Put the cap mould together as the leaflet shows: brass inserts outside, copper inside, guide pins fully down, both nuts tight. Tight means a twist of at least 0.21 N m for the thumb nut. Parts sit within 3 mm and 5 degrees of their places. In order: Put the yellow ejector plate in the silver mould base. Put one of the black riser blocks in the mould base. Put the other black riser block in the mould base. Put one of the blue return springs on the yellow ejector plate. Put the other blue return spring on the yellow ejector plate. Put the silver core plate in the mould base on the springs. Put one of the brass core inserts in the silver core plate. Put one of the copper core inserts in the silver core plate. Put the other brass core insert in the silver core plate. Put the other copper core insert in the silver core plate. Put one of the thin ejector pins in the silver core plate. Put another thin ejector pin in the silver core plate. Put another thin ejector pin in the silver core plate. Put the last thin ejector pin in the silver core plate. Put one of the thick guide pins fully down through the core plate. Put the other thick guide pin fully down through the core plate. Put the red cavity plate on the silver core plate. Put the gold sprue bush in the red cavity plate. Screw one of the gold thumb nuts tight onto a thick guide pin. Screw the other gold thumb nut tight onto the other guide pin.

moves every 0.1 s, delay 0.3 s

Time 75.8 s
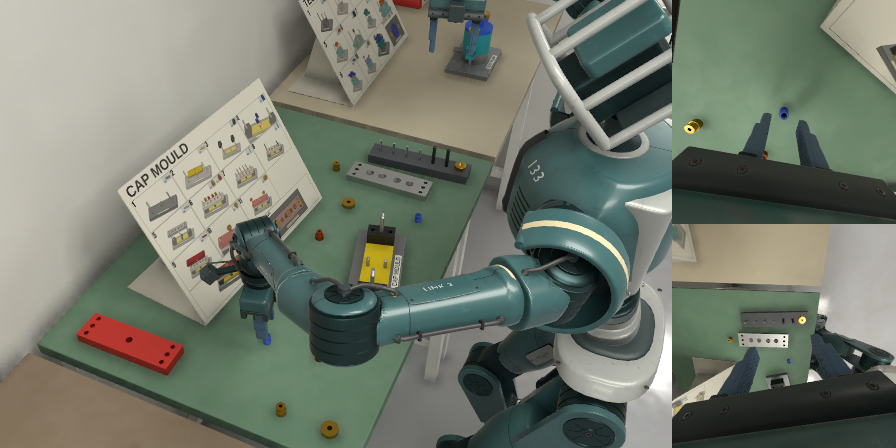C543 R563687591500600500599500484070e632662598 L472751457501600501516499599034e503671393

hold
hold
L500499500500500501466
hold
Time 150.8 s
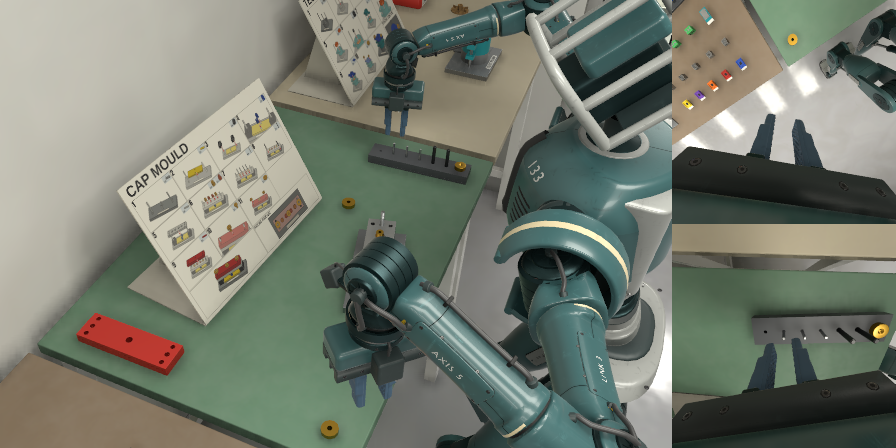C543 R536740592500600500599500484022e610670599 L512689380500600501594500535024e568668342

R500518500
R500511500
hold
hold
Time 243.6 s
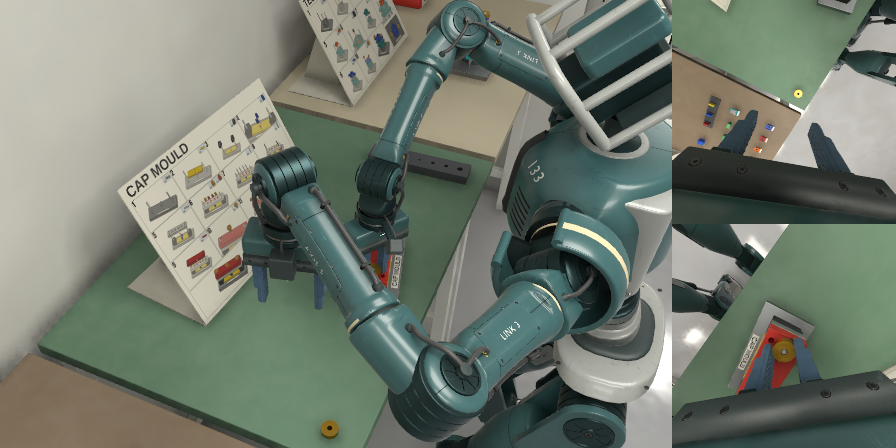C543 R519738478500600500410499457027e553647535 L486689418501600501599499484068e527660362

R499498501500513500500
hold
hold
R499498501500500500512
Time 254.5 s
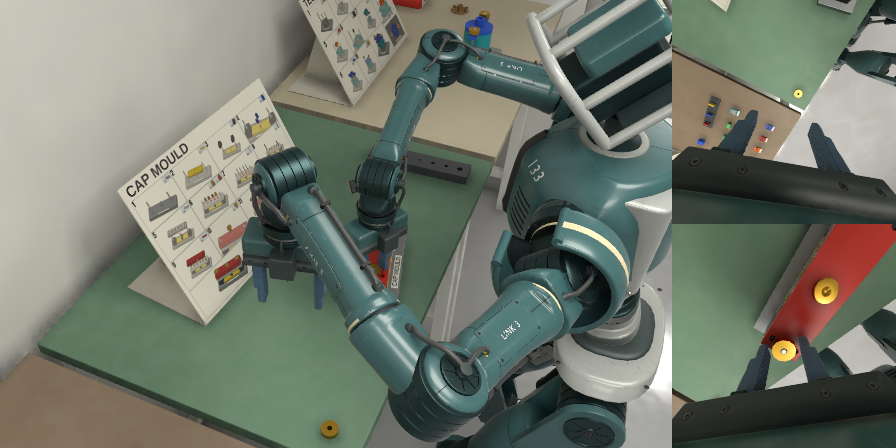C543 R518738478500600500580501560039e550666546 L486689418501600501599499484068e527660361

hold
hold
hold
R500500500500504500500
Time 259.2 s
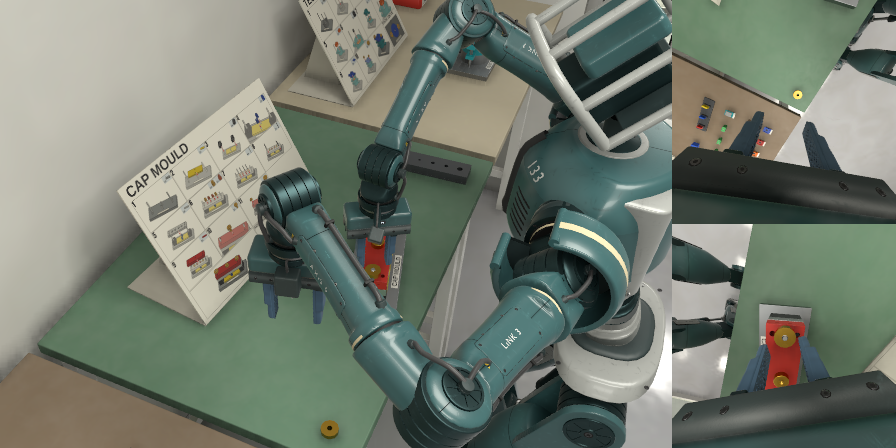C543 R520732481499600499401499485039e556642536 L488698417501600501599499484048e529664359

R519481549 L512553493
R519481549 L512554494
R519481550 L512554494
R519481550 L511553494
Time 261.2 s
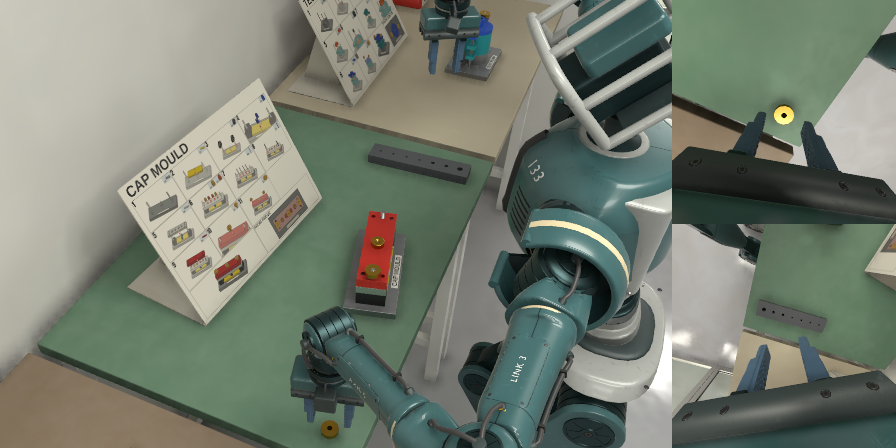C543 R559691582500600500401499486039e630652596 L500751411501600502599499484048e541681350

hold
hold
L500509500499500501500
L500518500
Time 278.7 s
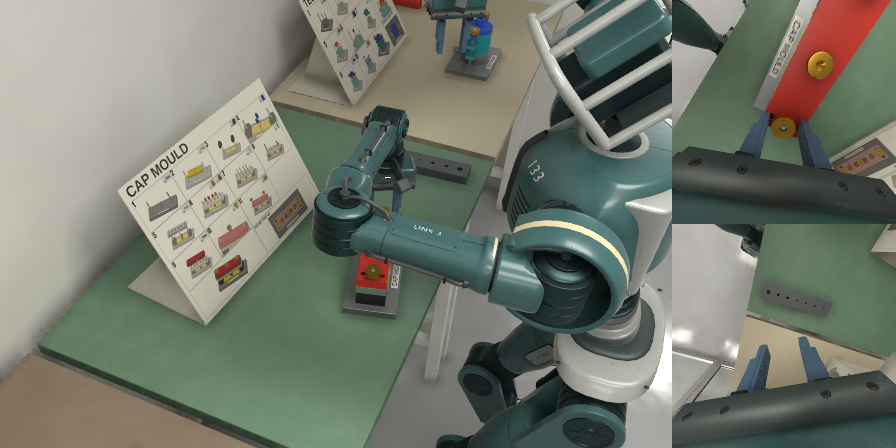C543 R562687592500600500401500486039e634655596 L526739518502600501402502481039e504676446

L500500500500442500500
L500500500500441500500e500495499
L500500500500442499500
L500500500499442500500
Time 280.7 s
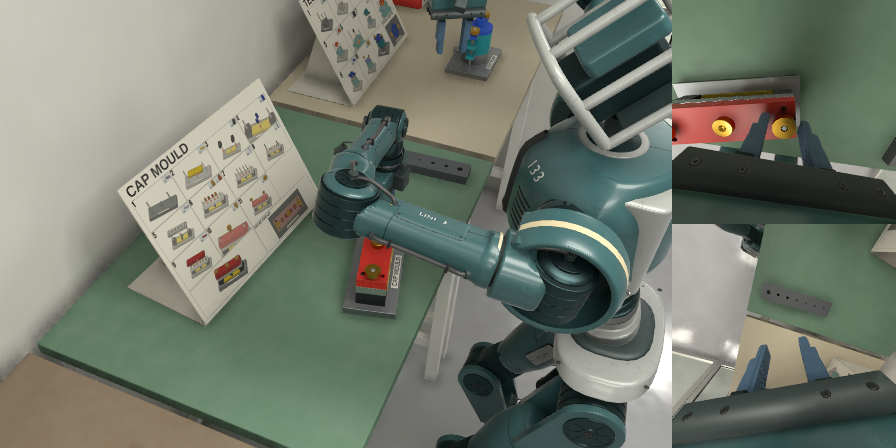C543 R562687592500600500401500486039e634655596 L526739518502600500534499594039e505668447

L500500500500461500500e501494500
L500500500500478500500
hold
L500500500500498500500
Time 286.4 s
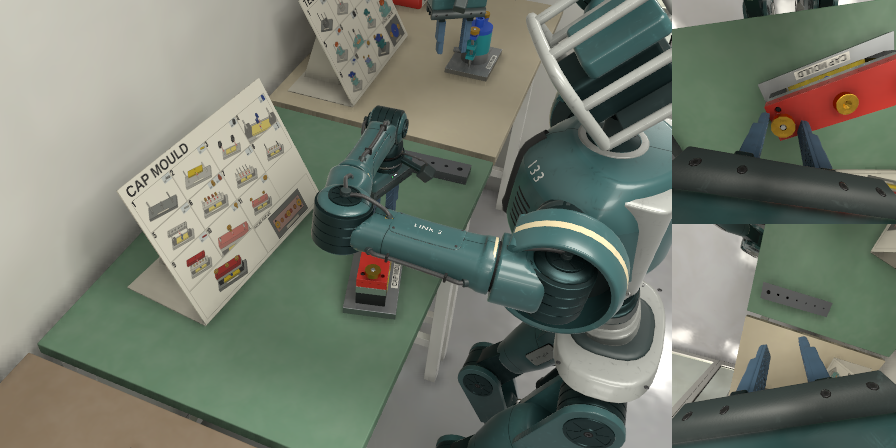C543 R562687592500600500401500486039e634655596 L526739518502600501440502420039e504675446

L500500500499442500500
L500500500500441500500e501495502
L500500500500442500500
L500500500500442500500
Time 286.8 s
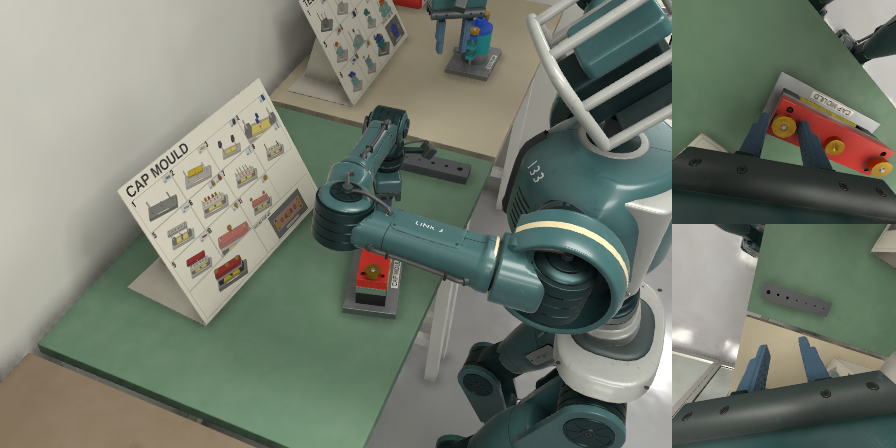C543 R562687592500600500401500486039e634655596 L526739518501600500519500402039e504674447

L500500500500442499500e501497502
L500500500500441499500
L500500500499442500500
L500500499499442500500e501494501
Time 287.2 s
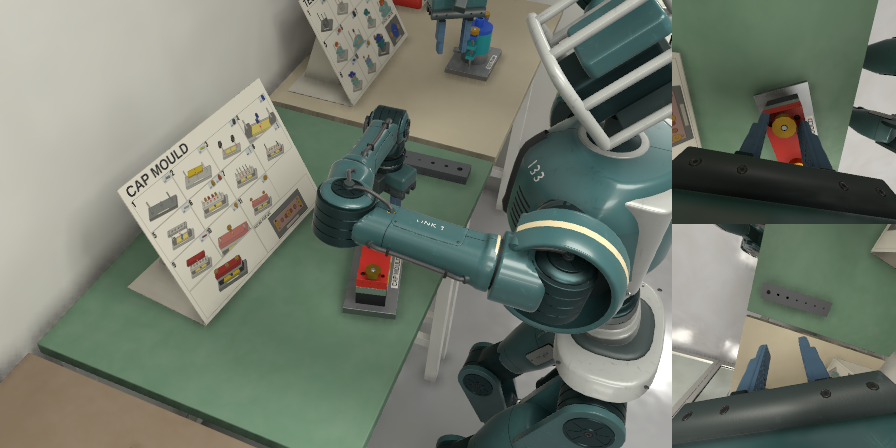C543 R562687592500600500401500486039e634654596 L526739518501600500585499448039e504673447

L500500500500442500500
L500499500500441500500
L500500500500441499500e501495501
L500500500500441499500
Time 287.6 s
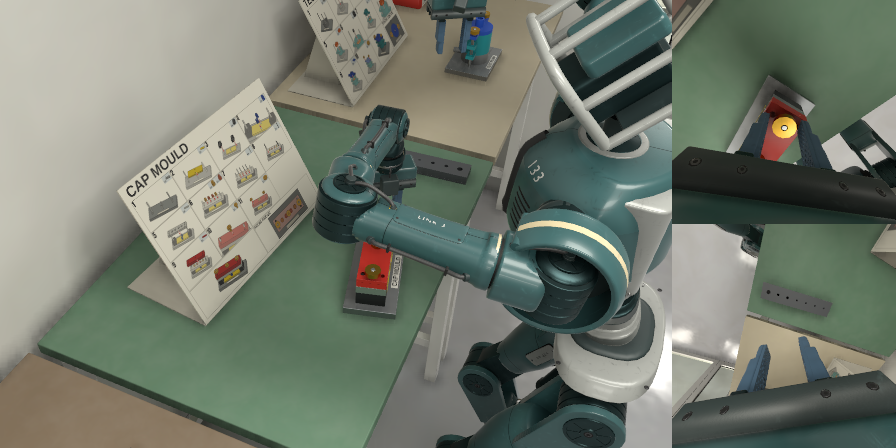C543 R562687592500600500401500486039e634655596 L526739518501600500596499528039e504671447

L500500500500442500500
L500500500499442500500e502493502
L500500500499442500500
L500500500500441500500
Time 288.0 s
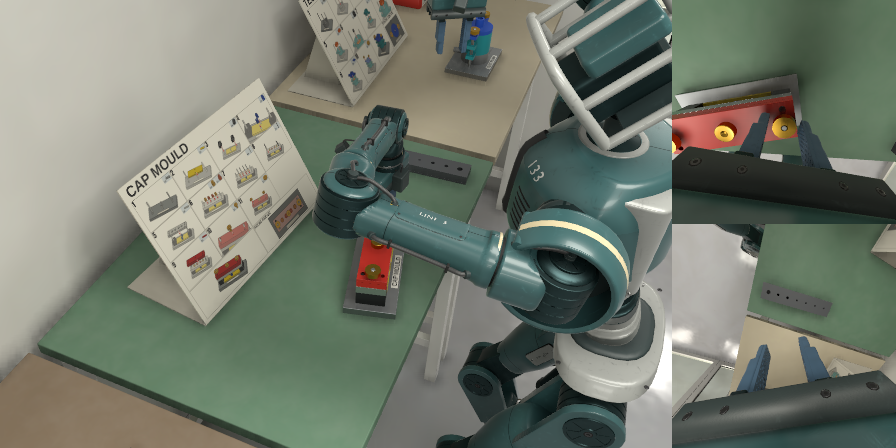C543 R562687592500600500401500486039e634654596 L526739518502600500543499590039e505669447

L500500500500446500500e501493499
L500500500500461500500
L501500501500478500500
hold
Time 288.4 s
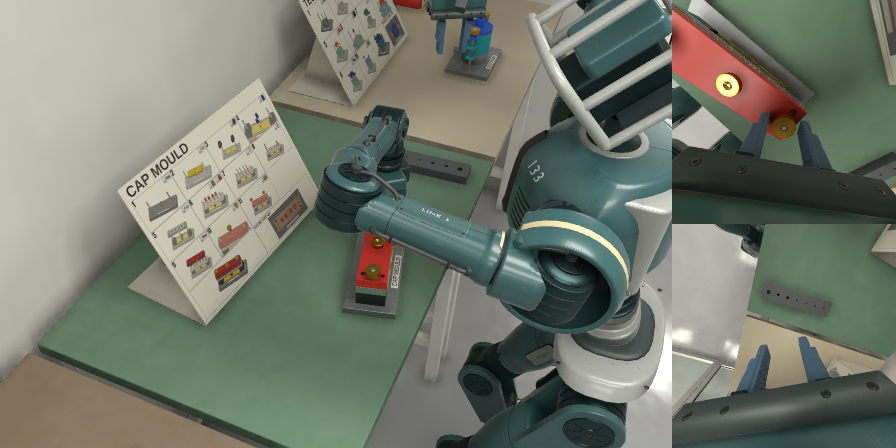C543 R562687592500600500401500486039e634655596 L526739518502600500463501593039e505666448

L500500500500498500500
hold
L499500500500500500461
hold
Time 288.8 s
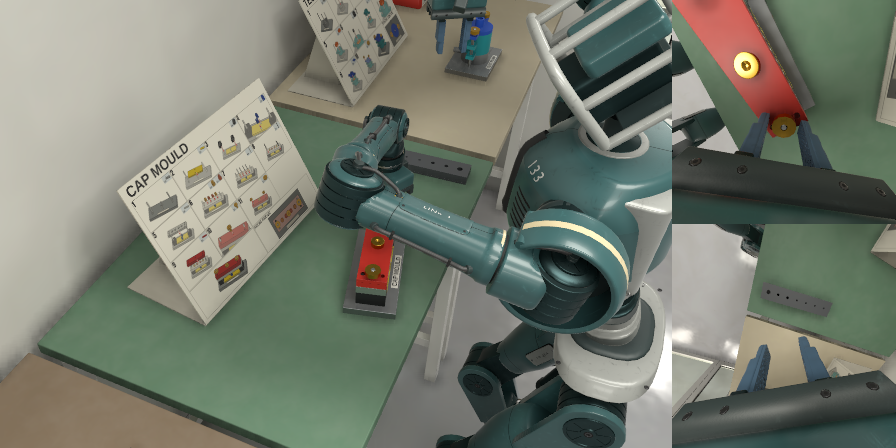C543 R562687592500600500401500486039e634655596 L526739518502600500438501578039e506665448

hold
hold
L500500500
hold
L500500500500512500500
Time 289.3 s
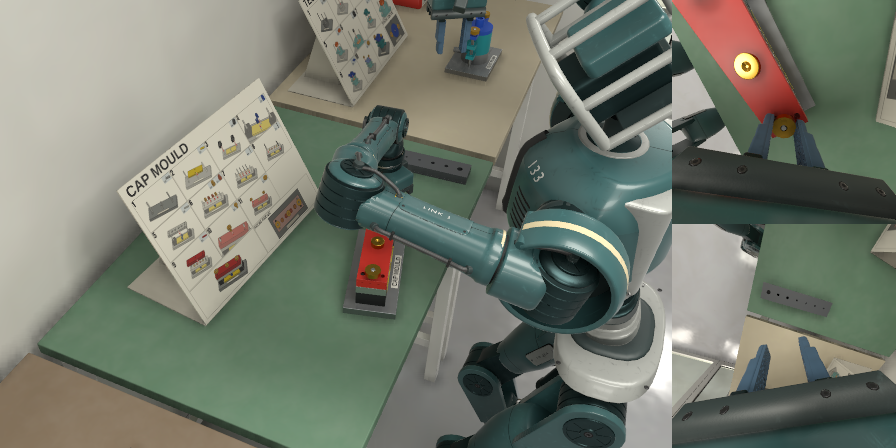C543 R562687592500600500401500486039e634655596 L526739518502600500438501578027e506665448

L500500500500533500500
L500500500501549500500e499505500
L500499500501553500500
L500499500501555500500
L500499500501554500500
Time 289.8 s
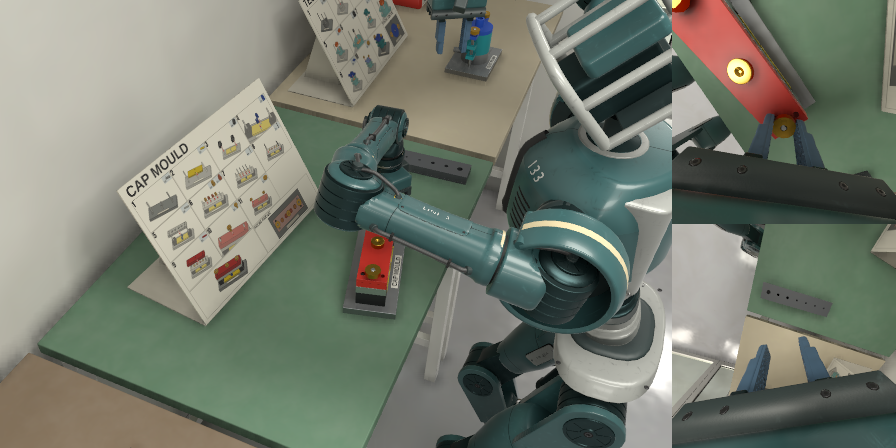C543 R562687592500600500401500486039e634655596 L526739518502600500455501590027e505666448

L500499500501555500500e499504499
L500499500501555500500
L500499500501556500500
L500499500501555500500e499503499
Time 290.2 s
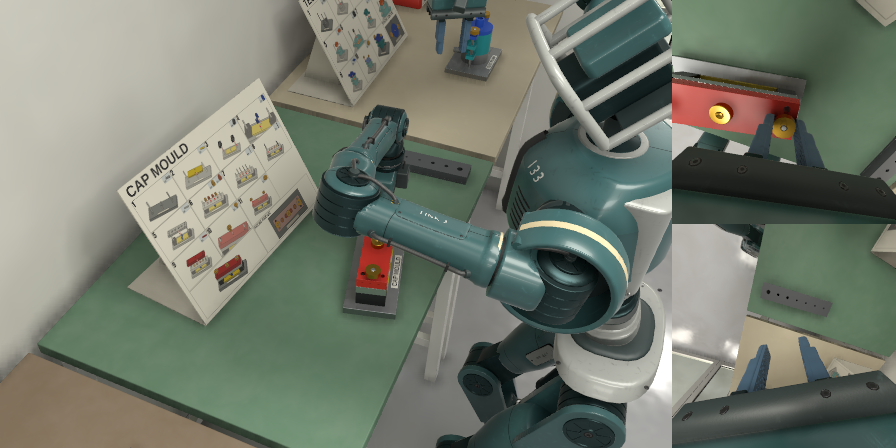C543 R562687592500600500401500486039e634655596 L526739518502600499530500595027e505669448

L500499500501555500500
L500499499501555500500
L499499499501555500500
L499499499500555500500e499503498
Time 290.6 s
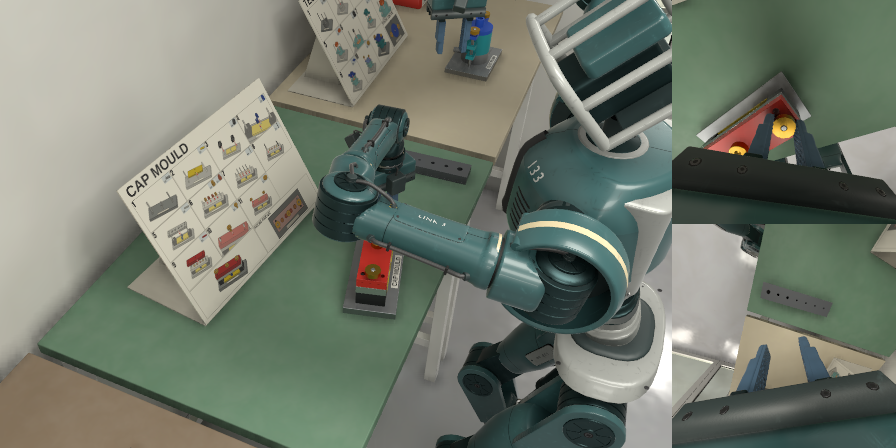C543 R562687592500600500401500486039e634655596 L526739518501600499589499546027e505670448

L499499499500555500500
L499499500500555500500
L499499500500555500500e500501500
L499499500501555500500
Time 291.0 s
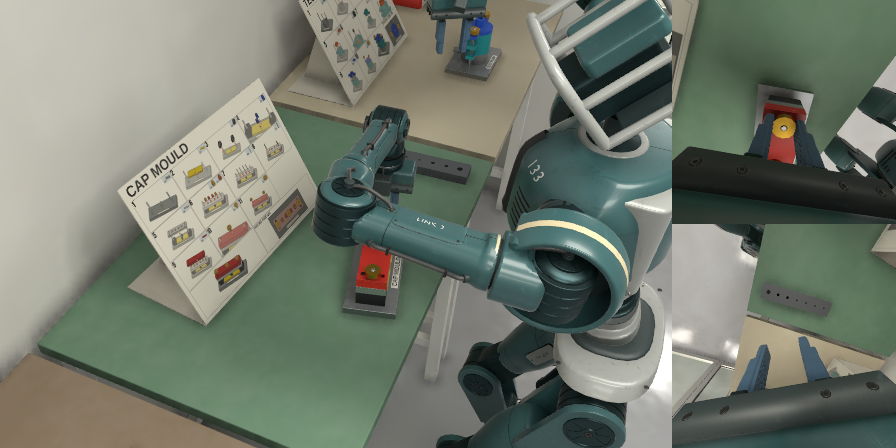C543 R562687592500600500401500486039e634655596 L526739518501600500595499470027e504672447

L499499500501555500500
L499499500501555500500e499503498
L499499500501555500500
L499499500501554500500
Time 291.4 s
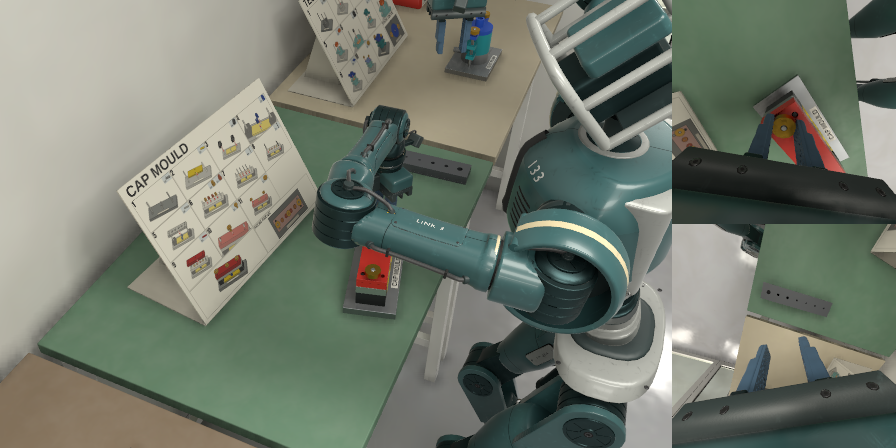C543 R562687592500600500401500486039e634655596 L526739518501600500546500411027e504673447

L499499500501554500500e499501497
L499499500501555500500
L499499500501555500500
L499499500501555500500e499500497
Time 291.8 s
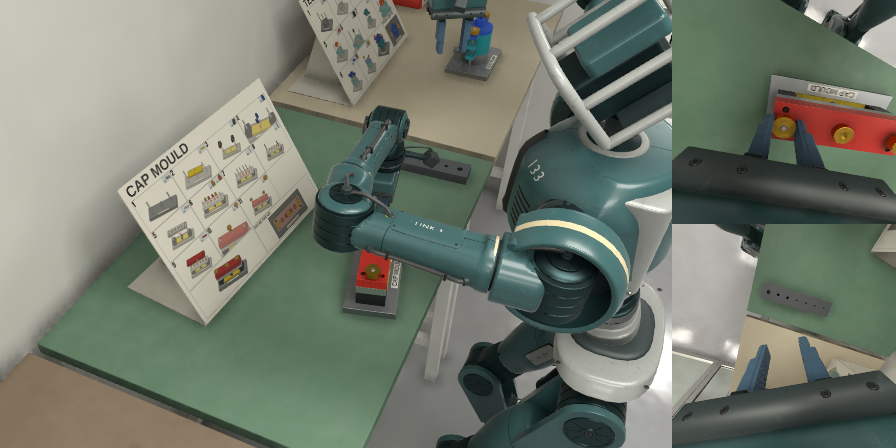C543 R562687592500600500401500486039e634654596 L526739518502600500469501405027e504675447

L499499500501555500500
L499499500501555499500
L499499500501543499500
L499499500501522499500
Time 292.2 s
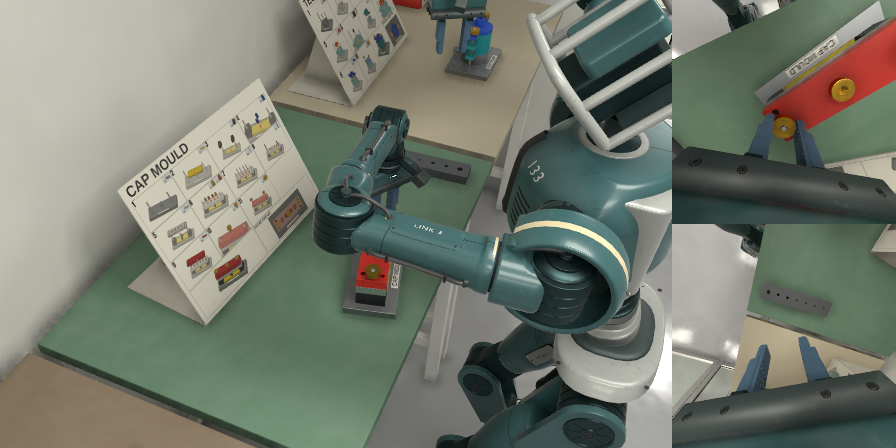C543 R562687592500600500401500486039e634655596 L526739518501600500411501455027e504676447

hold
hold
L500499500500500500512
hold
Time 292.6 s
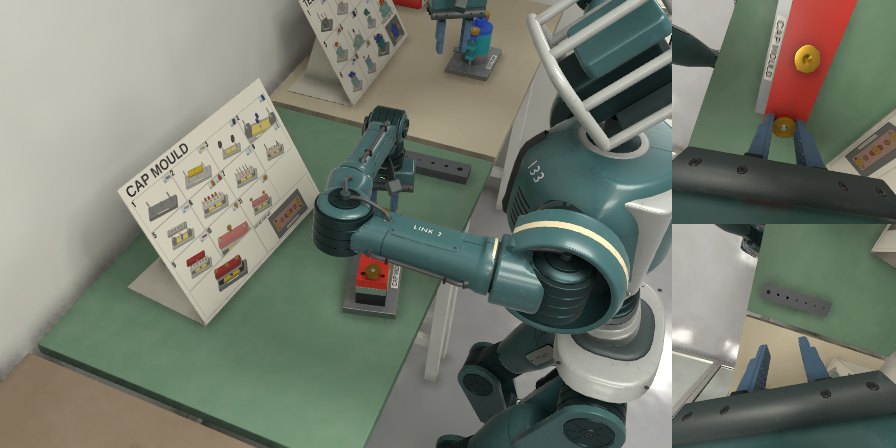C543 R562687592500600500401500486039e634655596 L526739518502600500401502511027e504677446

L500499500
hold
L500500500500496500500
L500500500500477500500e500498500
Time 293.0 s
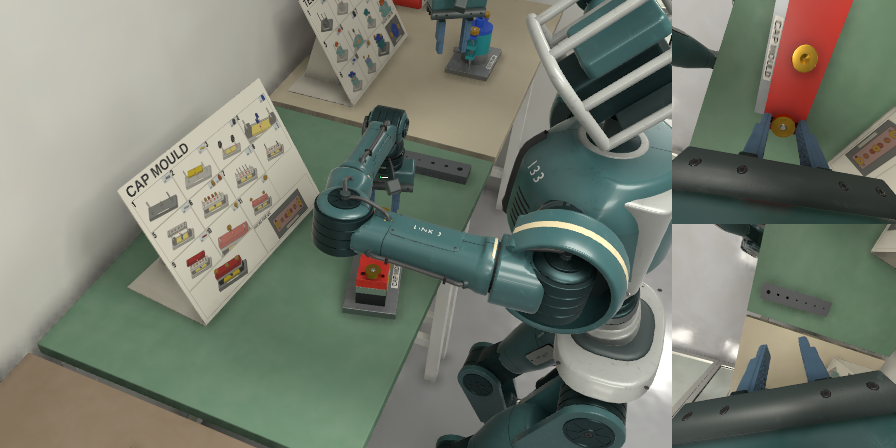C543 R562687592500600500401500486039e634655596 L526739518502600500401502512038e504677446

L500500500500455500500
L500500500500444500500e500494499
L501501500500442500500
L500500500500442500500
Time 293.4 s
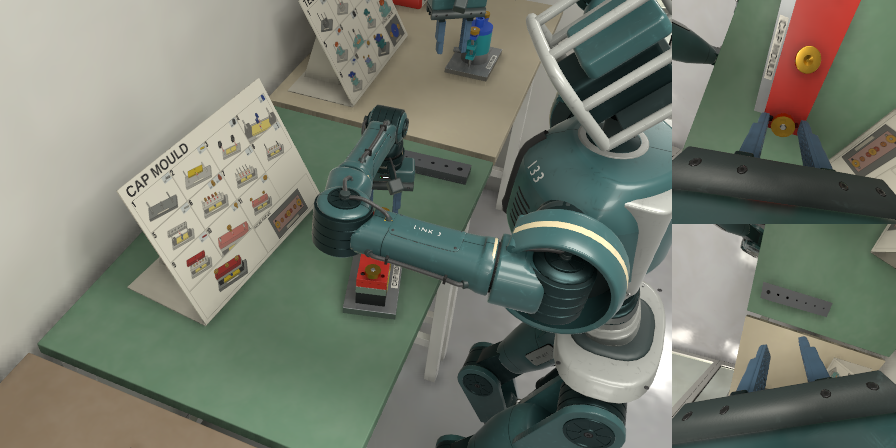C543 R562687592500600500401500486039e634655596 L526739518502600500400502500039e504677446

L500500500500441499500e500499500
L500500500500442500500
L500500500499442500500e501496502
L501500500499442500500
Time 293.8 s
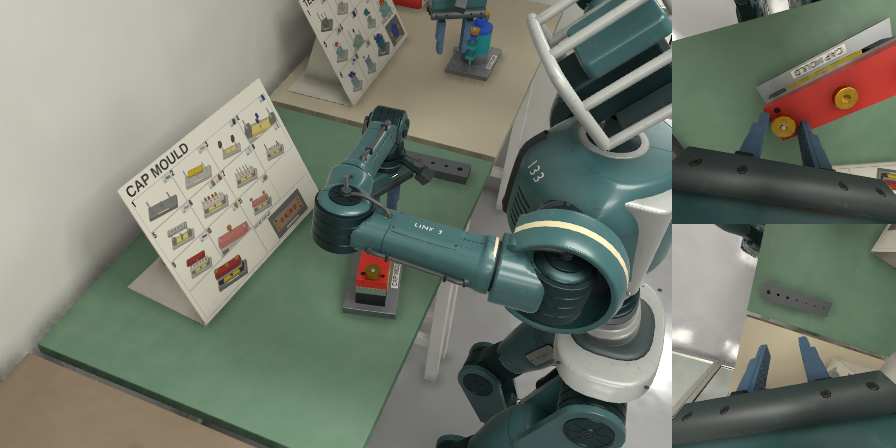C543 R562687592500600500401500486039e634655596 L526739518501600501432502427039e504675446

L500500500500441500500e501495502
L500500500500442500500
L500500500500441499500
L500500500500441499500e501497502
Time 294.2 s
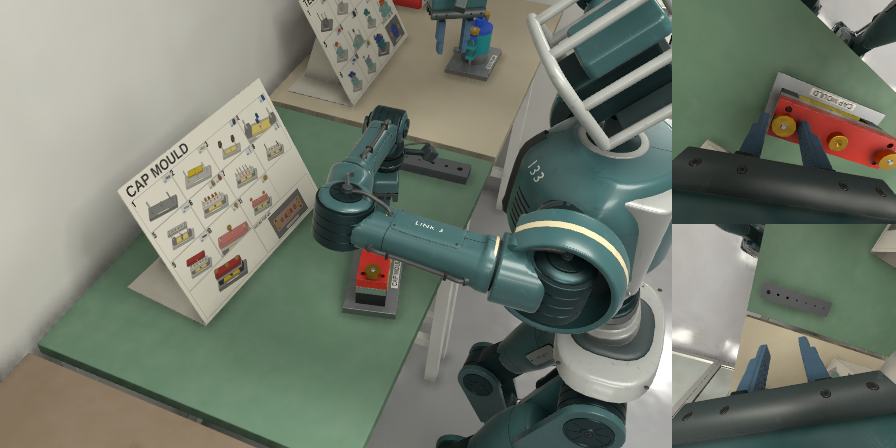C543 R562687592500600500401500486039e634655596 L526739518501600500508500400039e504674447

L500500500499442500500
L500499500499442500500
L500500500500443500500e501494501
L500500500500442500500
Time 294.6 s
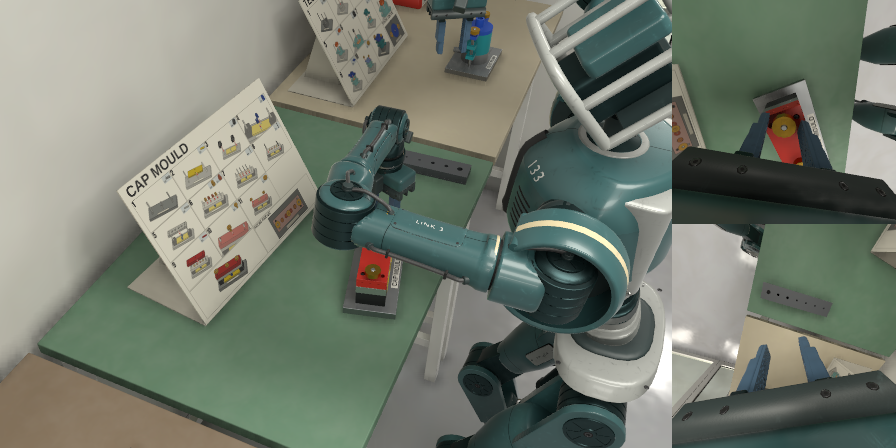C543 R562687592500600500401500486039e634655596 L526739518501600500580499440039e504673447

L500500500500442500500
L500500500500442499500e501495501
L500500500500442499500
L500500500499442500500
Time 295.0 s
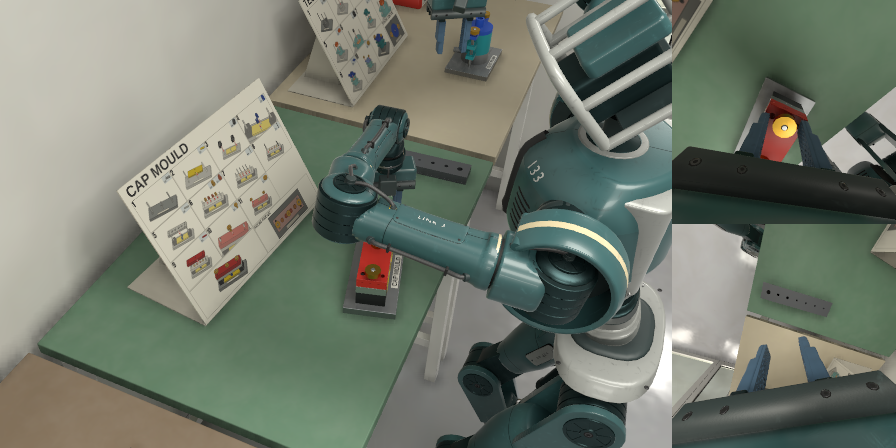C543 R562687592500600500401500486039e634655596 L526739518501600500598499518039e504671447

L500500500499444500500e501495501
L500500500500458500500
L500499500500474500500
L500500500500488500500
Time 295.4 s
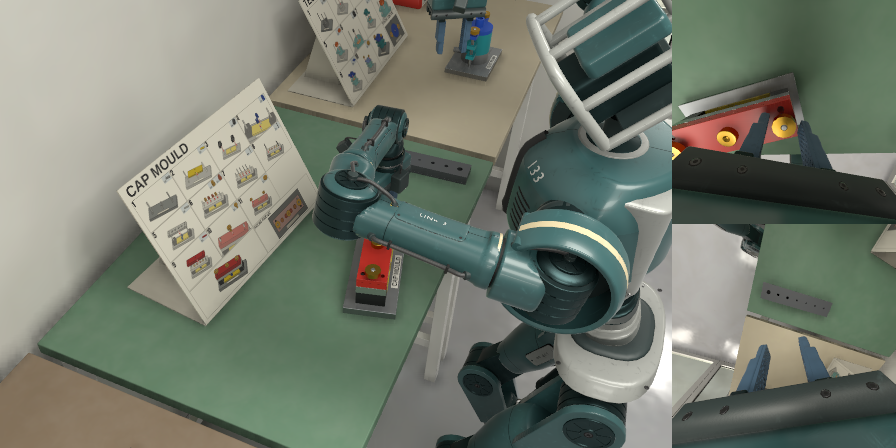C543 R562687592500600500401500486039e634655596 L526739518502600500552499585039e505669448

L500500500
hold
L500500500500501500461
hold
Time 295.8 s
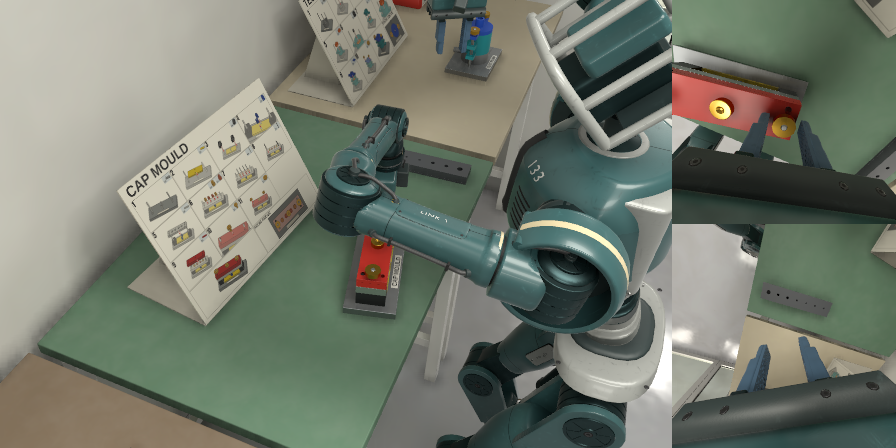C543 R562687592500600500401500486039e634654596 L526739518502600500512500599039e505668448

hold
hold
hold
hold
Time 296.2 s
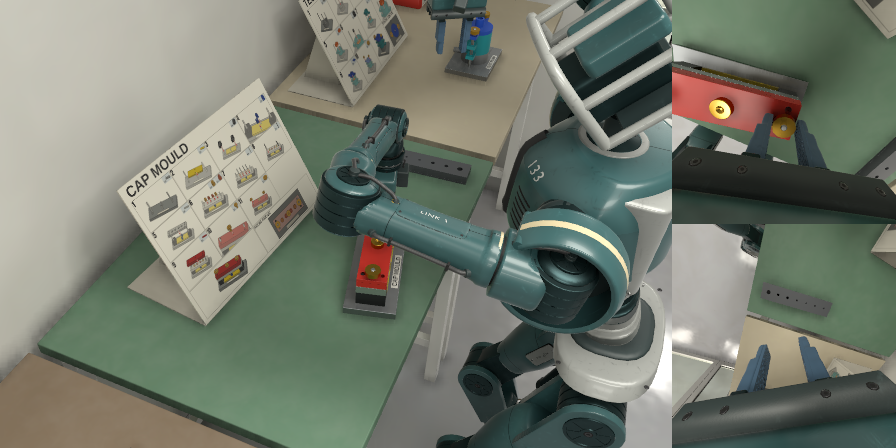C543 R562687592500600500401500486039e634654596 L526739518502600500512500599027e505668448

L500500500500503500500
L500500500500522500500
L500500500500544500500e499503498
L500500500500555500500
L500500499501557500500
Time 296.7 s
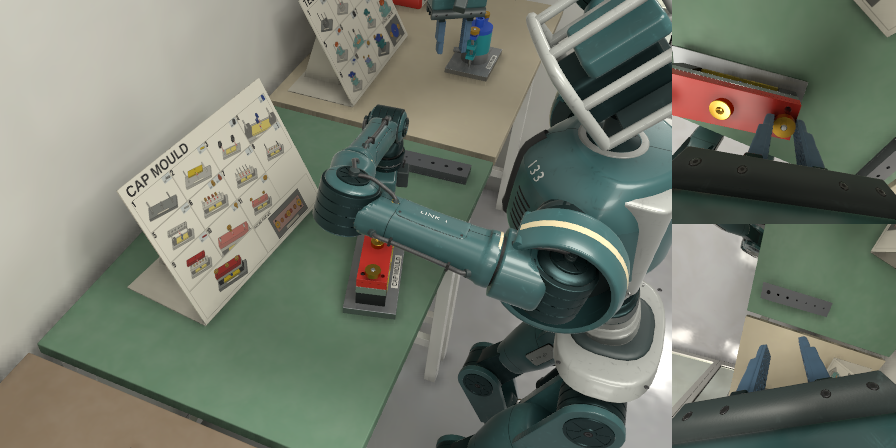C543 R562687592500600500401500486039e634654596 L526739518502600500516500599027e505668448

L500500499501556500500e499504499
L500500499500557500500
L500500499500558500500
L500500499500557500500e499505499
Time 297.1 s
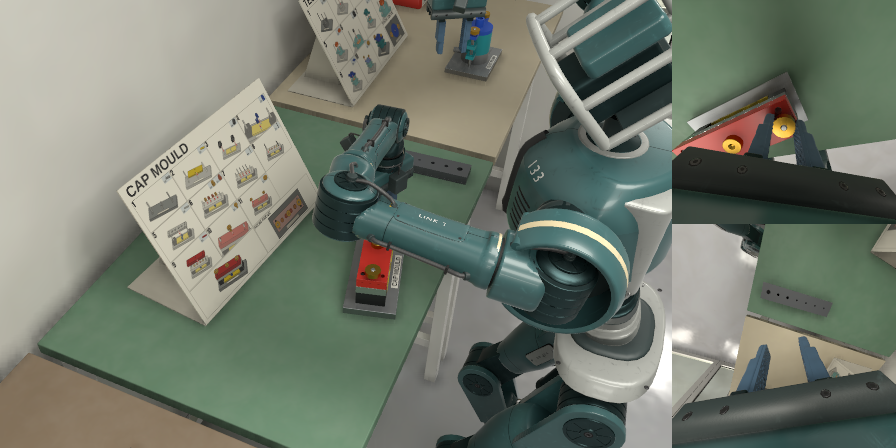C543 R562687592500600500401500486039e634655596 L526739518501600500580499560027e505670447

L499500499500556500500
L499500499500557500500e499503498
L499500499501557500500
L499500499501557500500e499502498
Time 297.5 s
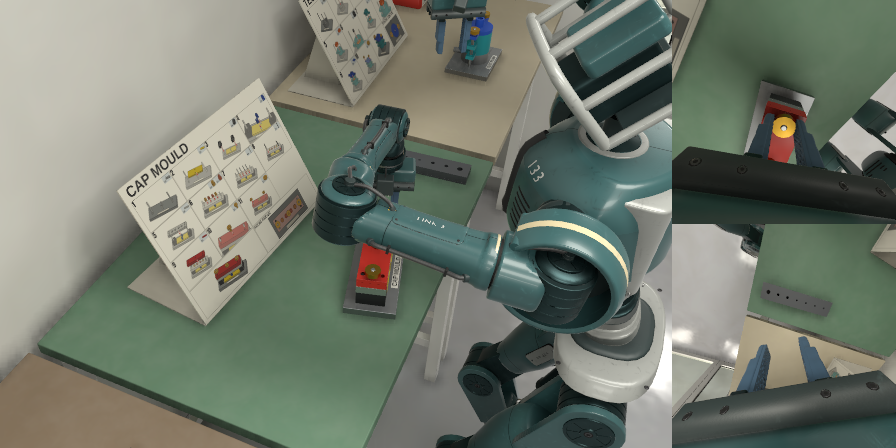C543 R562687592500600500401500486039e634655596 L526739518501600500598499482027e504672447

L499500499501557500500
L499500499501557500500
L499500500501557501500e499503498
L499500500501557501500
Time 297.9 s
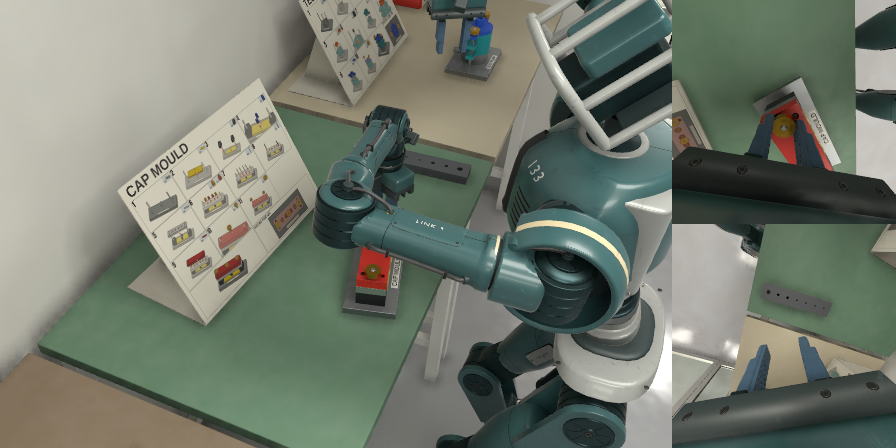C543 R562687592500600500401500486039e634655596 L526739518502600500555499416027e504673447

L499500500501557500500
L499500500501554500500e499501497
L499500500501534500500
L499499500501514500500
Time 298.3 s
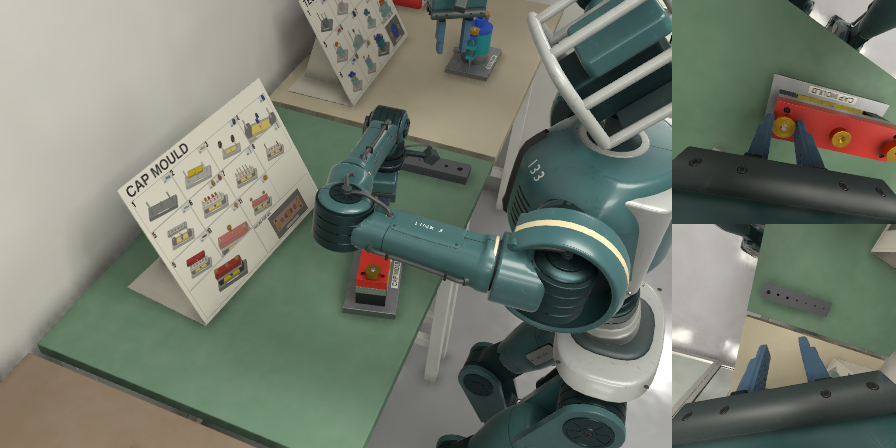C543 R562687592500600500401500486039e634654596 L526739518502600500476501403027e504675447

hold
hold
L499499500501513500500
L499499500501525500500
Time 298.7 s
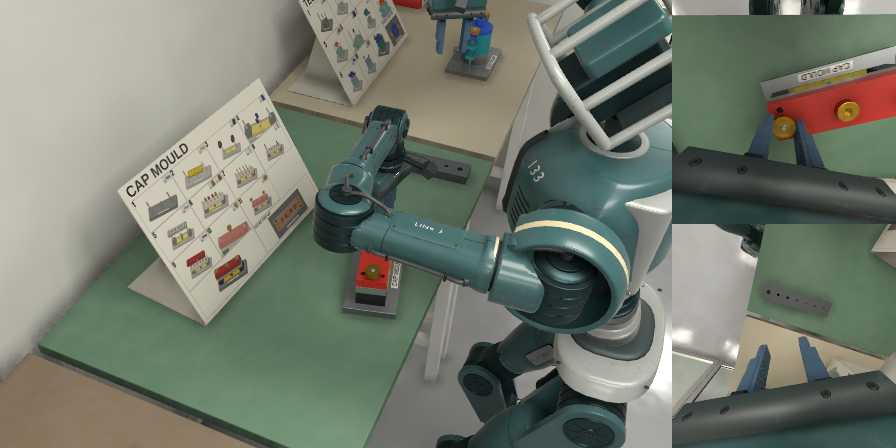C543 R562687592500600500401500486039e634655596 L526739518502600500440501420027e504675447

L499499500501521500500
hold
hold
hold
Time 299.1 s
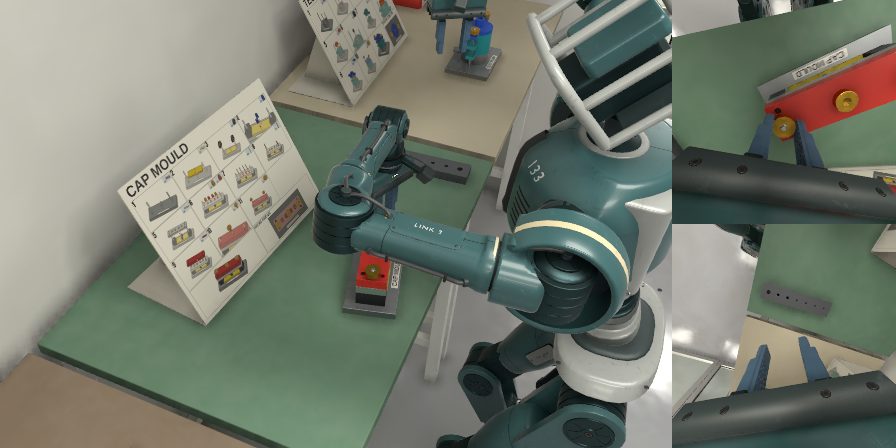C543 R562687592500600500401500486039e634655596 L526739518502600500424502434027e504676446

L499499500500501500512
hold
hold
hold
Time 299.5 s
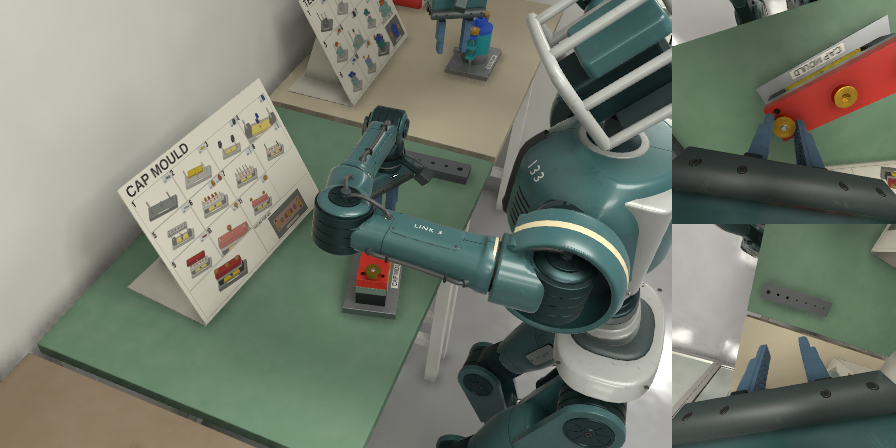C543 R562687592500600500401500486039e634655596 L526739518502600500423502437027e504676446

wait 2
L501488500
L503474499
L507461497e501476496
L512456494
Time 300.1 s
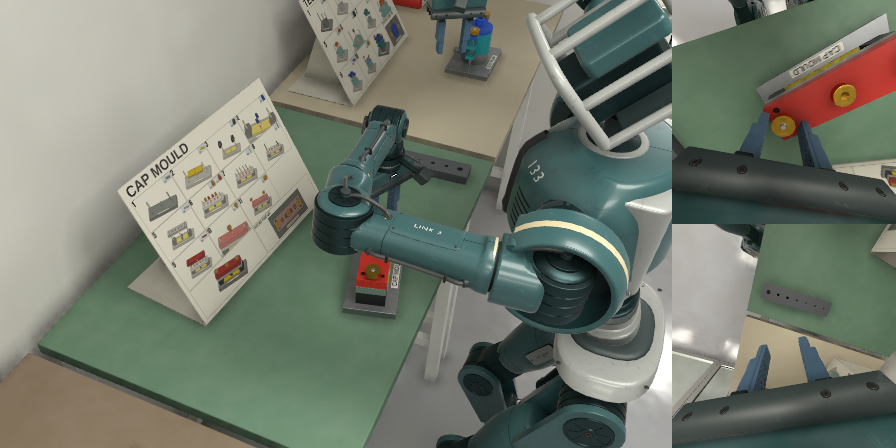C543 R562687592500600500401500486039e634655596 L526739518502600501422502437039e504676446

L515452493
L516453493
L514460494500500501500
L511470495
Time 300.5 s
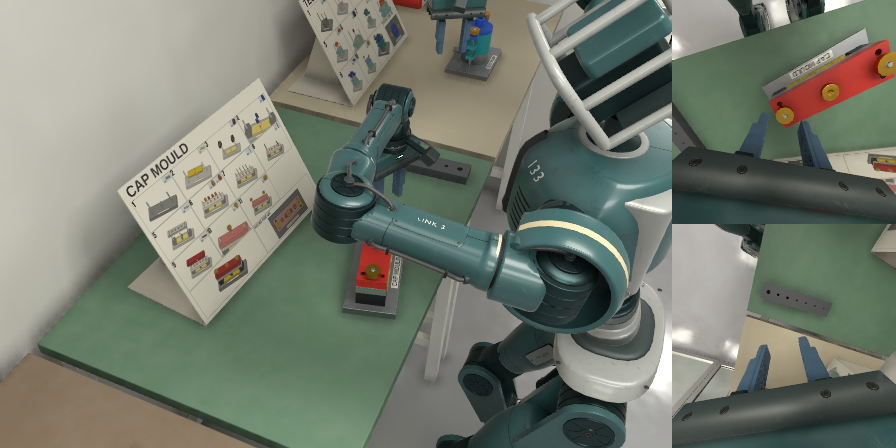C543 R562687592500600500401500486039e634654596 L529725517502600501422502437039e504668445

L506484497
L502494499
hold
hold
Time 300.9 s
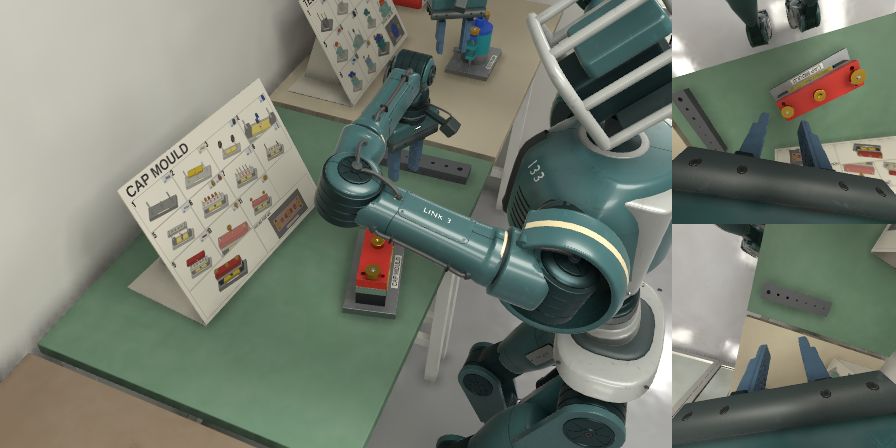C543 R562687592500600500401500486039e634655596 L534708514500600501422501437039e506659444

hold
hold
hold
hold
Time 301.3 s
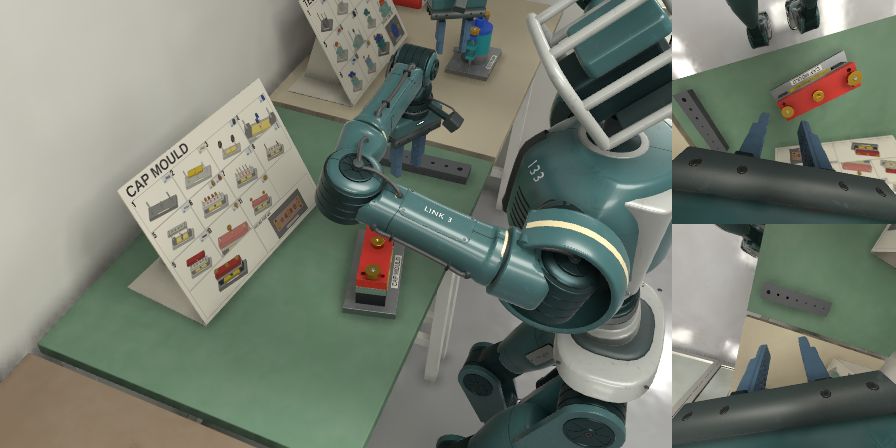C543 R562687592500600500401500486039e634655596 L535706514501600501422501437039e506659444

hold
hold
hold
hold
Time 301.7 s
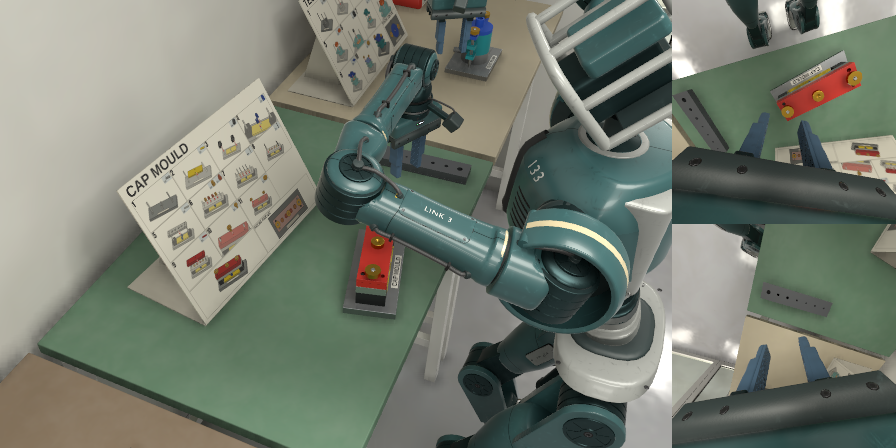C543 R562687592500600500401500486039e634655596 L535706514501600501422501437039e506659444

done
